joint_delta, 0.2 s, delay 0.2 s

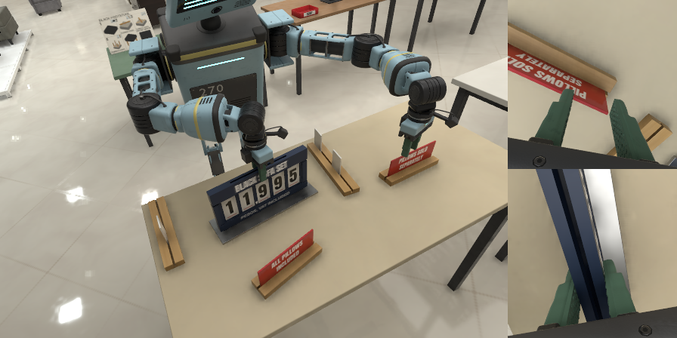R joints 111 7 -92 74 -89 88 -37, 527 10 161, 0 0 -100, 97 25 0, 24. L joints 107 52 -87 57 88 -89 -150, 583 497 144, 0 0 -100, 42 -91 0, 40. Torso joints 455. Base. Camera 1207 -120 811, -73 12 -67, 27 96 -12

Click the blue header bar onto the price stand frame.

R494499496499495494499478 B500500500
